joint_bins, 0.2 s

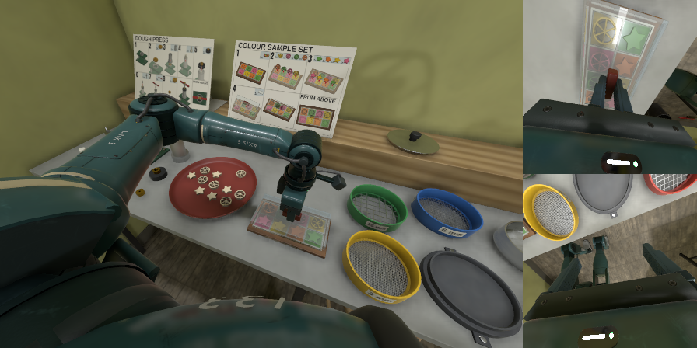R joints -15 123 28 131 -59 77 -130, 316 -271 221, 0 0 -100, 0 -100 0, 110. L joints 86 37 -95 111 -96 85 -9, 410 122 60, 0 1 -100, -99 -13 0, 15. Torso joints 366. Base. Head 30 42. Camera 102 41 480, 65 37 -67, 49 -87 0

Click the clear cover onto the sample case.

128 128 128 128 128 128 128 255 126 128 127 127 126 127 128 18 128 128 128 128 128 128
